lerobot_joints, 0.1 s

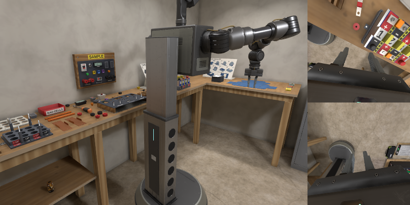R joints 106 38 -118 108 -69 6 -44, 501 -291 1032, 0 0 -100, 38 -92 0, 27. L joints 104 48 -119 85 -72 10 60, 552 442 1033, 1 0 -100, 91 41 1, 60. Torso joints 844. Base. Camera -880 -801 1321, 63 71 -30, 75 -66 0
{"right_j1.pos": 105.6, "right_j2.pos": 38.4, "right_j3.pos": -118.5, "right_j4.pos": 108.3, "right_j5.pos": -68.5, "right_j6.pos": 5.9, "right_j7.pos": -44.4, "right_grip.pos": 24, "left_j1.pos": 104.0, "left_j2.pos": 48.4, "left_j3.pos": -118.7, "left_j4.pos": 85.1, "left_j5.pos": -72.4, "left_j6.pos": 10.3, "left_j7.pos": 60.1, "left_grip.pos": 55, "t1.pos": 843.8, "forward.pos": 0.0, "left.pos": 0.0, "turn_left.pos": 0.0}

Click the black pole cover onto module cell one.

{"right_j1.pos": 105.6, "right_j2.pos": 38.3, "right_j3.pos": -118.5, "right_j4.pos": 108.2, "right_j5.pos": -68.6, "right_j6.pos": 6.0, "right_j7.pos": -44.5, "right_grip.pos": 24, "left_j1.pos": 105.9, "left_j2.pos": 52.9, "left_j3.pos": -118.2, "left_j4.pos": 103.0, "left_j5.pos": -73.1, "left_j6.pos": 6.1, "left_j7.pos": 72.7, "left_grip.pos": 60, "t1.pos": 842.9, "forward.pos": 0.0, "left.pos": 0.0, "turn_left.pos": 0.0}
